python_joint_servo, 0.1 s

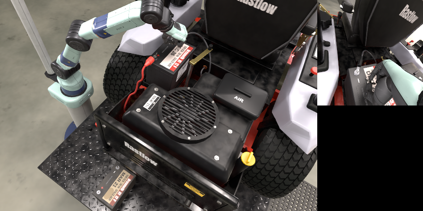R joints 1 33 29 23 8 96 -20, 569 181 1321, -13 12 -98, 69 72 0, 2, tips 18 34 107, 18 56 109, 6 44 63, -10 41 57, -22 41 51. Camera 859 -480 1929, -23 50 -83, 84 54 9
arm.servo_j([0.017, 0.572, 0.499, 0.408, 0.146, 1.683, -0.348])
arm.gripper.move(0.002)
arm.move_thumb(0.018, 0.034, 0.107)
arm.move_index(0.018, 0.056, 0.109)
arm.move_middle(0.006, 0.044, 0.063)
arm.move_ring(-0.010, 0.041, 0.057)
arm.move_little(-0.022, 0.041, 0.051)

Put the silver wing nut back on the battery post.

arm.servo_j([-0.013, 0.496, 0.451, 0.498, 0.102, 1.595, -0.194])
arm.gripper.move(0.000)
arm.move_thumb(0.018, 0.040, 0.103)
arm.move_index(0.020, 0.049, 0.105)
arm.move_middle(0.006, 0.045, 0.063)
arm.move_ring(-0.011, 0.042, 0.056)
arm.move_little(-0.021, 0.041, 0.051)
